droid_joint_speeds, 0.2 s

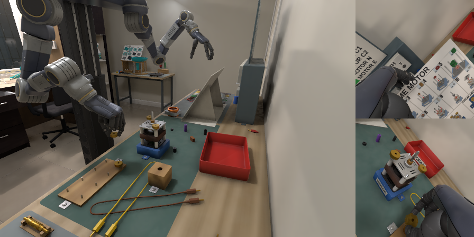R joints -49 -19 53 117 38 -76 -37, 361 -186 916, 0 0 -100, 78 62 0, 9, tips 15 31 124, 16 64 125, 7 45 62, -10 43 56, -22 42 51. L joints 103 55 -51 115 72 -98 -8, 331 447 1134, 0 0 -100, -100 0 0, 96, tips 15 12 123, 21 -106 124, 4 -106 125, -13 -107 122, -28 -104 102. Torso joints 685. Base. Camera 855 -502 1202, -53 75 -39, 81 59 2

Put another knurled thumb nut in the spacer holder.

[0.19, -0.37, -0.06, -0.44, 0.50, 0.48, -0.63, 1.00, 0.000, 0.000, 0.000, 0.000, 0.000, 0.000, 0.000, 0.000, 0.000, 0.000, 0.000, 0.000, 0.000, 0.000, 0.000, 0.00, 0.00, 0.00, 0.01, 0.00, 0.00, 0.00, 0.00, 0.000, 0.000, 0.000, 0.000, 0.000, 0.000, 0.000, 0.000, 0.000, 0.000, 0.000, 0.000, 0.000, 0.000, 0.000, 0.000, 0.000, 0.000, 0.00]
